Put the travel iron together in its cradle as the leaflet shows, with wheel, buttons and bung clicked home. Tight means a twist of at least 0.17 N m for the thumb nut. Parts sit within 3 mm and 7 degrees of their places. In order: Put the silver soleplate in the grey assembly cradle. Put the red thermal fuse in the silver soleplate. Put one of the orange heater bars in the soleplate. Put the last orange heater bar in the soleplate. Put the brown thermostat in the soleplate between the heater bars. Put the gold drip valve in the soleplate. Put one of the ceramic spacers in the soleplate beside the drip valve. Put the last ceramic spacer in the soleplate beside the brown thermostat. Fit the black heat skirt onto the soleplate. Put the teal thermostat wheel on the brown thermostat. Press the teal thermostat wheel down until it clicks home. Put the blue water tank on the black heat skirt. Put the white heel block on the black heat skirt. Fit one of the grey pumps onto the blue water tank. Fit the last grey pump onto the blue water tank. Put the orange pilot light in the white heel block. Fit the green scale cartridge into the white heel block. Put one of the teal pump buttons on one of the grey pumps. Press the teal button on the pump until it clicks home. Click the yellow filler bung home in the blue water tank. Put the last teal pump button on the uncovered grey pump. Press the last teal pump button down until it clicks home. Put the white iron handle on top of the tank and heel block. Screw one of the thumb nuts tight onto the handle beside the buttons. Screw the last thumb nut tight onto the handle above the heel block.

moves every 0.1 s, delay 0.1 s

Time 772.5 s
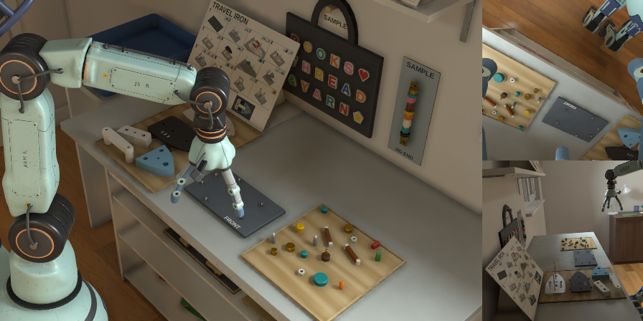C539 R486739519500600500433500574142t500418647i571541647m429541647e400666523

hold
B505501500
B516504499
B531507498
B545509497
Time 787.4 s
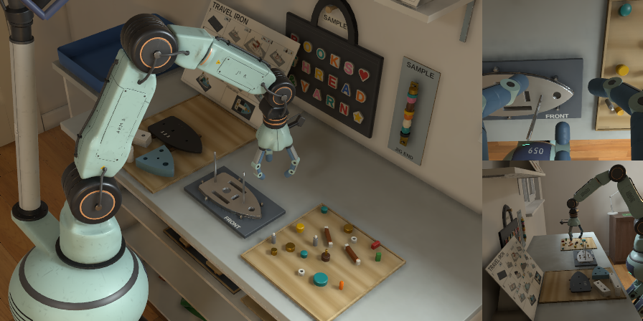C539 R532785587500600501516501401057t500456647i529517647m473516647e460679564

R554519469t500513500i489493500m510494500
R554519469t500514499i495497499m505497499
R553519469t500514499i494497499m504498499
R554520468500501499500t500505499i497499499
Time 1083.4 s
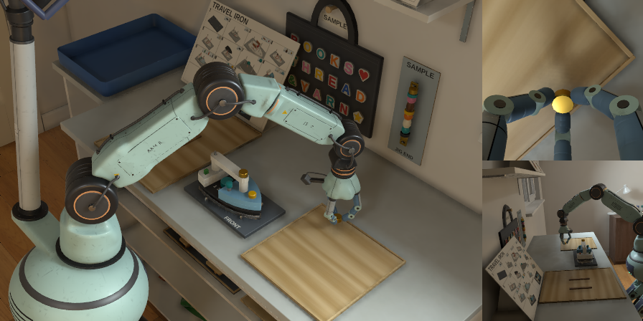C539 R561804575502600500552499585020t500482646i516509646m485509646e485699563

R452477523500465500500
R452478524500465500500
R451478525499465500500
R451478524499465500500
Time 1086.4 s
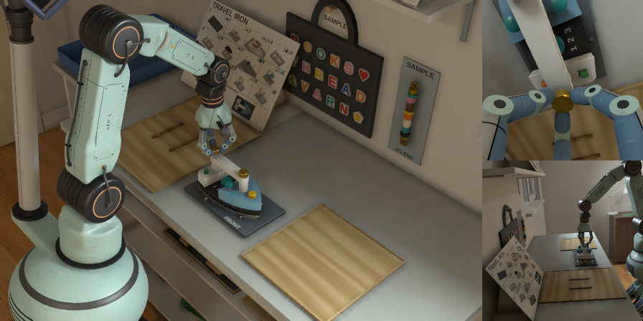C539 R485782614503600502402502517020t500482646i516509646m485508647e435669561

R500501500
hold
hold
R500500500499506501500t500508496i491494495m511494494
R501501500498514503500t500509496
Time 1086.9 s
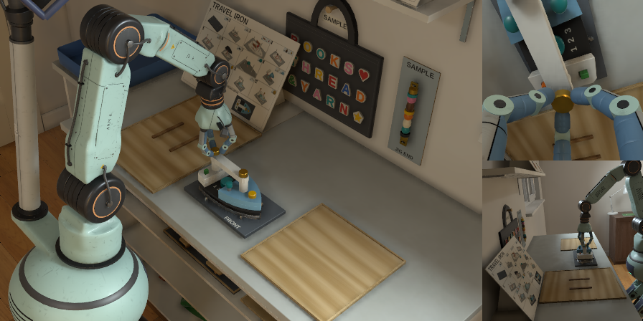C539 R485782614503600502402502519020t500482646i516509646m485509647e435669562

R501501500499530502500i490494495m511493494
R500500500500546501500
R500500499500553500500
R500501500500556500500
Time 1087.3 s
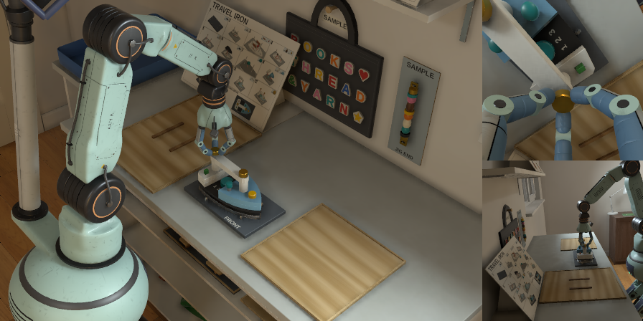C539 R485782614500600501424500565020t500482646i517508646m486509646e436670562

R500500500500556500500
R500500500500556500500
R500500500500555500500
R500500500500555500500i489496495m509491495
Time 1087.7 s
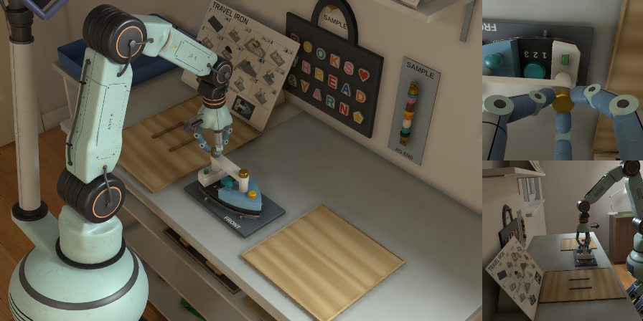C539 R485782614501600500497500600020t500482646i517508646m486509646e436670562

R500500500501555500500
R500500500501555500500
R500500500500555500500
R500501501500555501500
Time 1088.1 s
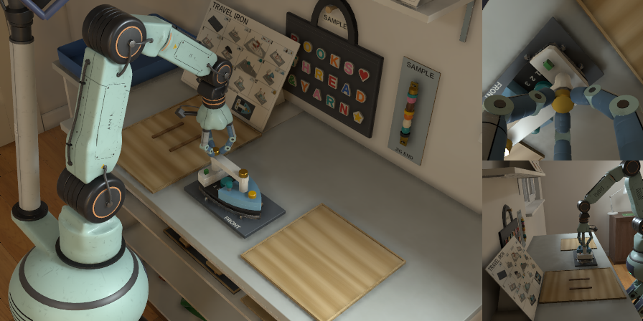C539 R485782614501600500571499570020t500482646i516509646m485509646e436670562

R500501501501555500500
R500500500500555500500
R500500500500555500500
R500501500500555500500
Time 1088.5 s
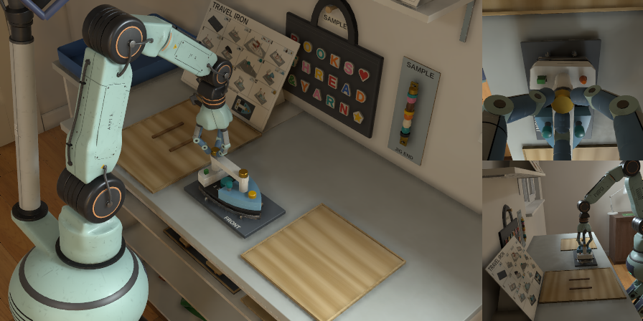C539 R485783614500600500600500496020t500482646i516509646m484508646e436670563

R500500500500555500500
R500500500500555500500
R500501500500555500500
R500500500500555499500
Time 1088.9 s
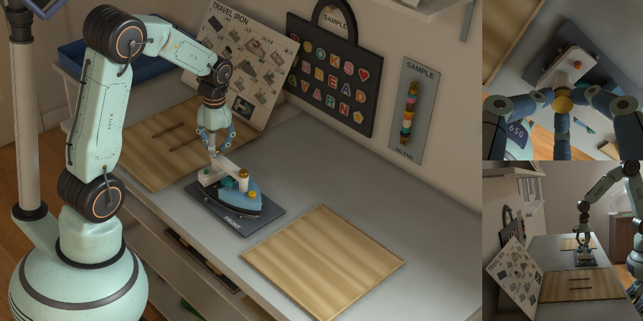C539 R485783614500600500564500424020t500482646i516509646m485508646e436670563

R500500500500555499500m511493494
R500501500500555500500
R501501500500554500500
R501500500500552500500
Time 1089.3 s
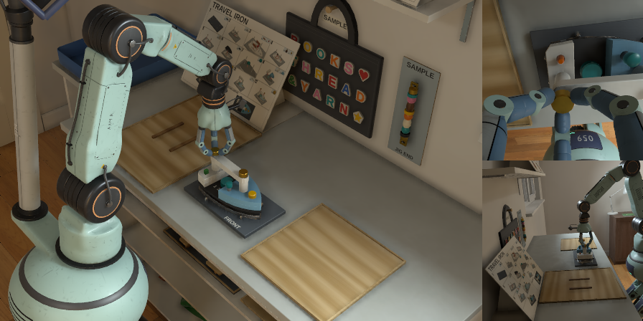C539 R485783614500600500478500402020t500482646i516509646m485509646e436670563

R500500500500532499500
R500500500500512499500
R500500500500502500500
hold
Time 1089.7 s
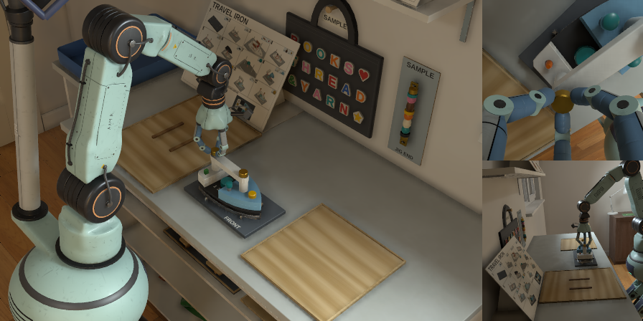C539 R485783614501600500451501413020t500482646i516509646m485509646e436670562

Rt500507497i493496497m508494496
R501500500500499500500t500502499i498499499m503498499
R501500500500497500500t500499500i501501500m499501500
R501501500500494500500t500497500i503502500m497501500
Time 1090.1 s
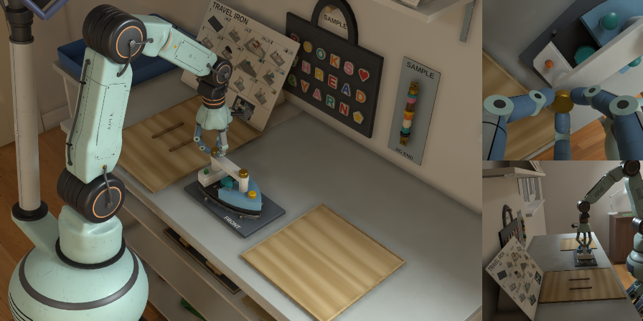C539 R485783614500600500452500412021t500481646i516509646m484509647e436670563

R500501500500488500500t500497500i502501500
R500500500500471500500
R500500500500454500500m499501500
R500500500500447500500i501500500
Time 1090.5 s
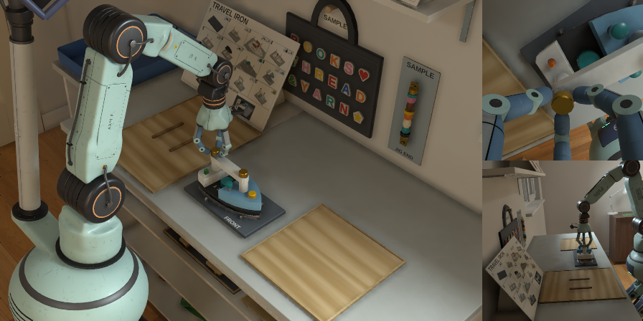C539 R485783614500600500482500402027t500478646i518511646m481510647e436670563

R500500500500446500500t500499500m499501500
R500500500500446500500i501501501m499501500
R500500500500445500500
R500500500500447500500
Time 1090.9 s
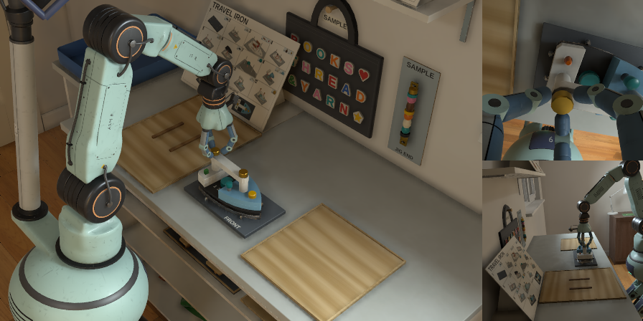C539 R485783614500600500560500420029t500477646i519511646m480511647e436670563

R500500500500447500500
R500500500500446500500
R500500500500445500500
R500500500500446500500
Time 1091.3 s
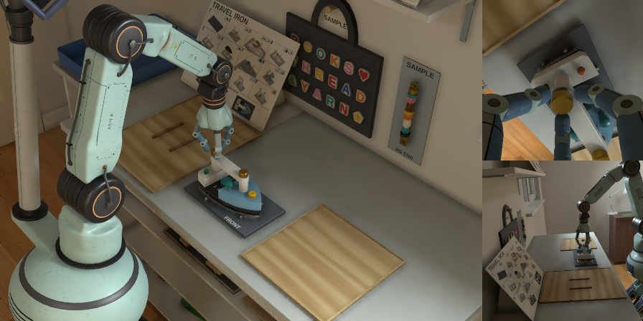C539 R485783614501600501599500487030t500477646i520512647m480511647e436670562

R500500500500446500500
R500500500500445500500
R500500500500445500500
R500500500500446500500
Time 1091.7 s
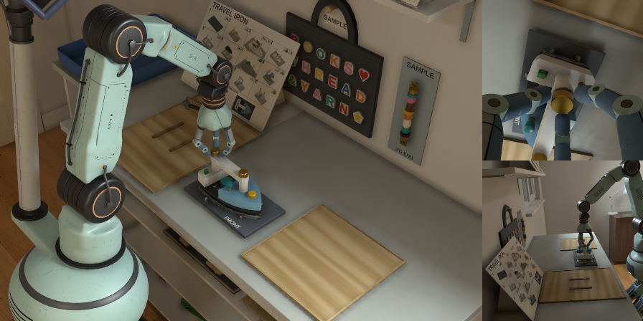C539 R485783614500600501570499571030t500477646i520512647m480511647e436670562

R500500500499446500500
R500500500499446500500
R500500500500446500500
R500500500500446500500
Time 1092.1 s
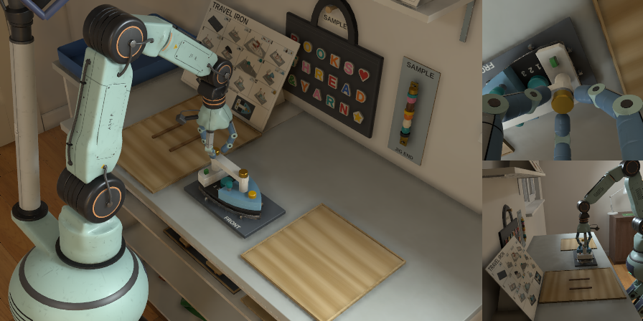C539 R485783614500600500497500600030t500477646i520512647m480511647e436670563

R500500500500446500500
R500500500500446500500
R500500500500445500500
R500500500500445500500
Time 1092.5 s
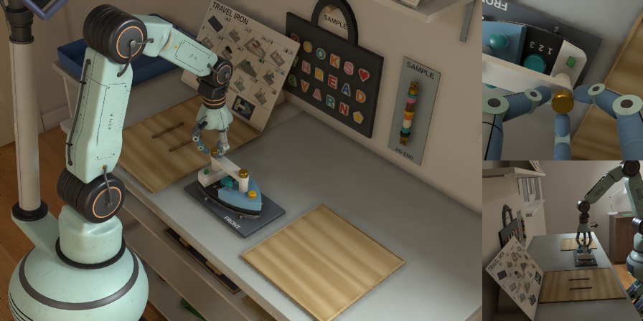C539 R485783614500600500433500574030t500477646i520512647m480511647e436670563

R500500500500445500500
R500500500500446500500
R500500500500445500500
R500500500500446500500
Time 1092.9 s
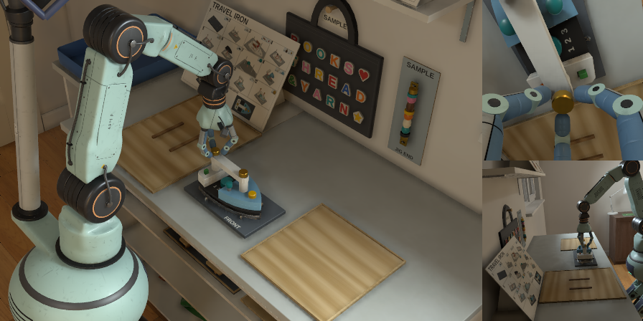C539 R485783614500600500400500501030t500477646i520512647m480511647e436670563

R500500500500449499500
R500500500500468499500
R500500500500489500500
hold
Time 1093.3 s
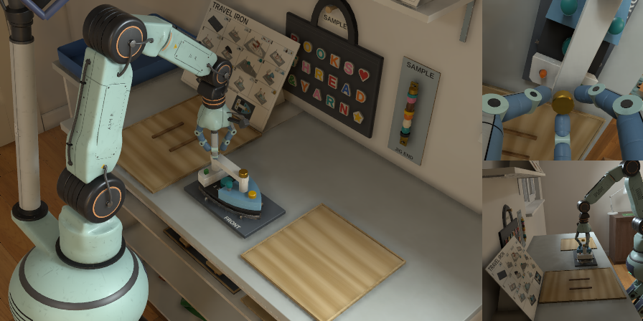C539 R485783614501600500416501445030t500477646i520512647m480511647e436670563

hold
R500501500500501500500t500504501i495497500m505498500
R500501500500503500500
R500500500500506500500t500504501i495497500m505497500
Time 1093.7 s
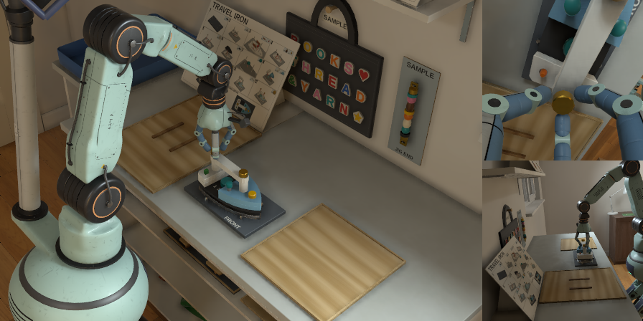C539 R485783614501600500416500446025t500479647i518510647m482511647e436670563

R500500500500511500500t500501499i498499499m501499499
R500500500500527500500t500504498i494497497m506496497
R500500500500544500500t500507496i489495494m510494494
R500500500500553500500t500509496i487494493m512492494
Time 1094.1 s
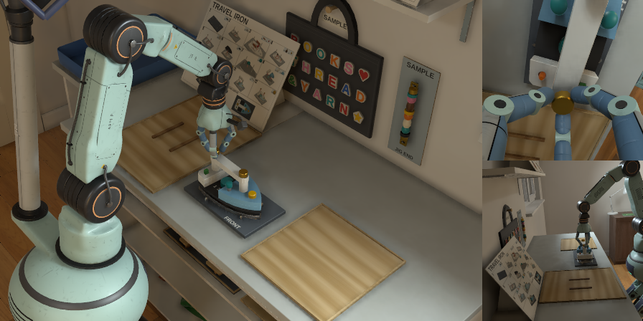C539 R485783614500600500403500474021t500481646i516509647m484510647e436670563

R500500500500555500500
R500499500501554500500
R500499500500555500500
R501500500500555500500i487495494m511493494
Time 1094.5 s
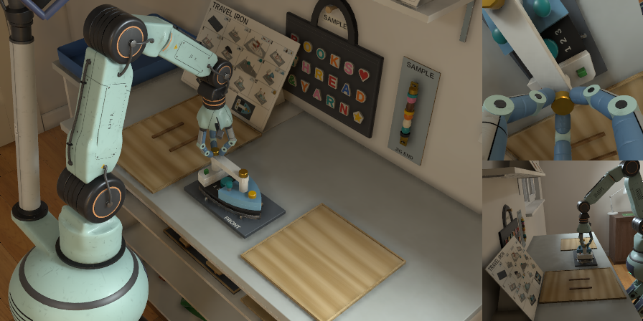C539 R485783614500600501415500552020t500482646i516508646m484509646e436670563

R501500501500555500500
R500499500500555500500
R501499500500555500500
R501500500500555500500
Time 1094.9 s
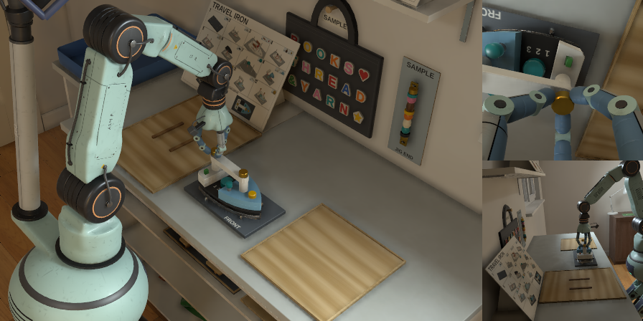C539 R485783614500600500480500598020t500482646i516508646m485509646e436670563

R501499500500555500500
R501499500500555500500
R501500500500555500500
R500499500500554500500
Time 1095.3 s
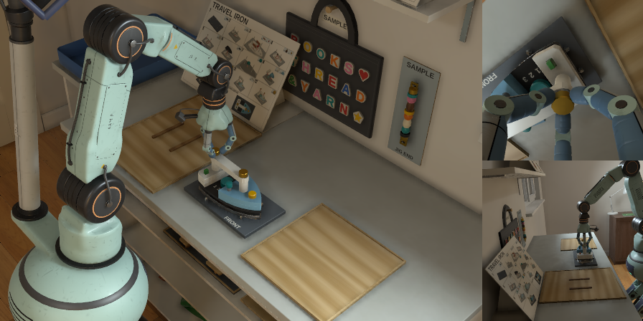C539 R485783614500600500558500581020t500482646i516508646m485509646e436670563

R501499500500555499500i486496494
R501500500500555499500
R500499500501555500500
R501499500501554500500
